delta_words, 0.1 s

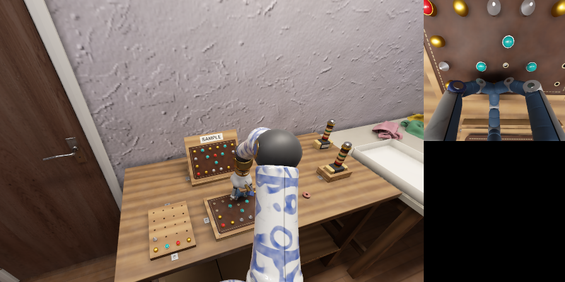R 125 698 565, 1 100 0, -98 1 22, 0, tips 0 -6 131, 7 3 132, -7 4 132. Base. Camera 728, 0 57 82, 100 0 0

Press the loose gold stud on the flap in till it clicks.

R left 10 up 16 near 6 tipaway 0 open 17t500486502i510506500m490506500 B500500500
